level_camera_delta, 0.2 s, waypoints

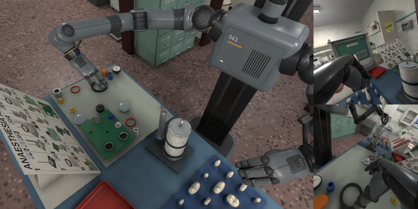R -225 643 653, 17 97 17, 68 1 -73, 91, tips 17 -7 124, 28 100 125, 6 101 125, -13 40 67. L 260 488 202, -55 82 15, 77 44 46, 0, tips 16 -38 123, 24 -49 124, 6 -50 124, -13 -51 121. Base. Camera 723, 6 77 63, 100 -7 0

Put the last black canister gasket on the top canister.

R484511514501497500500t500499500i500500500m500500500 L500500500t500497499i500498500m500500499r499499500 B500500500
